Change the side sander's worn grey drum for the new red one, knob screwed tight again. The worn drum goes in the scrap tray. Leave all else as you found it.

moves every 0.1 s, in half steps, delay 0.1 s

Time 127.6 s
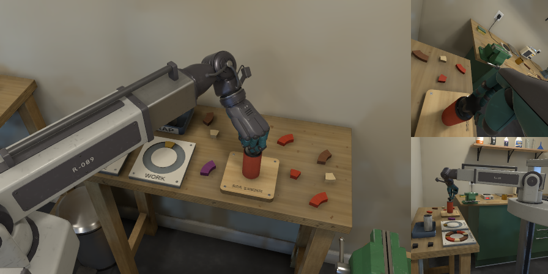C545 R526680426501600500569499428016t505529620i526564623m505555620r492529564l483531557e485630428

Ri495482495m500493497
Rt511516495i496487497m500498499r499500501l500500502
Rt510504500i497499500m501510502r499501507l500500505
Rt509493502i499511500m501519502l500501511
Rt509491502i500513500m501520502r500502510l500501508
Rt511490502i499512499
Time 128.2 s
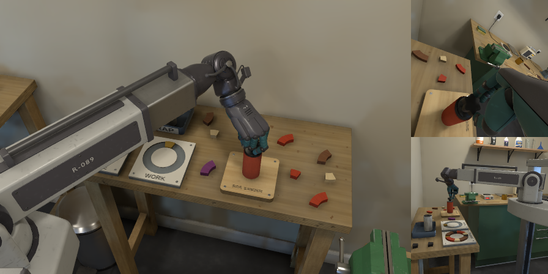C545 R526680426501600500569499428035t508522621i525573624m506572622r492530573l482531565e485630428

Rt511493501i499505499r500501503l500501502
Rt508497500i499500499m500501500r500501502l500501505
R500500502500498500500t502500500l500501504
R500500510500464502500t497502500
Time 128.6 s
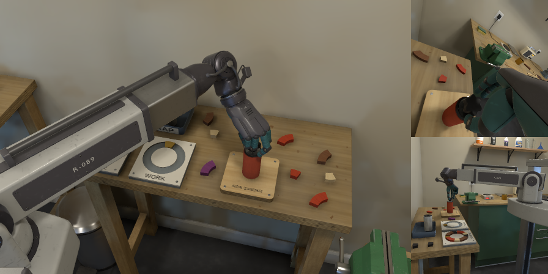C545 R527680426501600500570499428046t519516622i524577623m506577623r492531577l482532569e485630428

R501500522500418502500t496503500
R502500518500392500500
R500500508502386498500
R500500502502386500500
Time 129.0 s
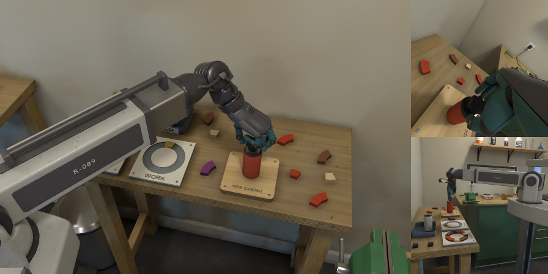C545 R527680429499600499598501479043t515518622i524576623m506577623r492532578l482532570e480630419

R500498502502386498500
R502498502502384498500
R502498502502384500500
R502498502504386500500t500504500i500496500m500496500
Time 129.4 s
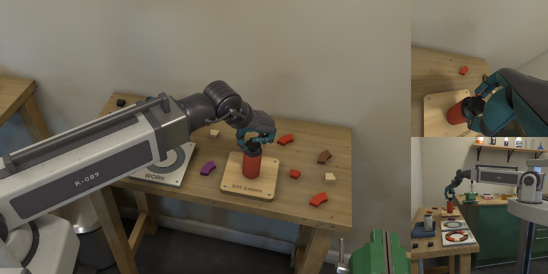C545 R527680429500600498581501558043t515519622i524576623m506577623r492532578l482532570e483630401

R502498504504388500500t500507500i500493500m500492500
R500498504504420500500t500499500i500490500m500490500
R500498504504462500500i500489500m500490500
R500500502t500509498i500499499m500499499r500499499
